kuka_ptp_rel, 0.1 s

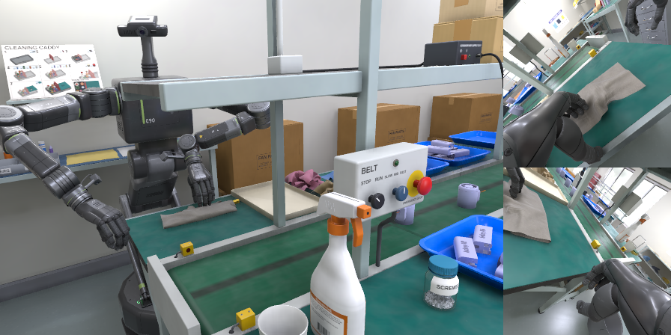R joints 85 63 -110 91 114 -19 -36, 527 -291 16, 11 11 -99, 73 66 16, 30, tips 15 24 124, 21 69 126, 4 69 125, -12 70 122, -28 72 109. L joints 83 21 -116 124 20 -86 111, 384 16 19, 13 -2 -99, -98 12 -13, 72, tips 15 -1 124, 21 -90 125, 4 -87 125, -13 -87 122, -27 -89 109. Torso joints 246. Base. Camera 1483 -398 461, -83 48 -27, 51 86 -5

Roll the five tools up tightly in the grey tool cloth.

L: GRIP(75.2)
L: SET_index({index_x 0.2, index_y 1.6, index_z 0.2})
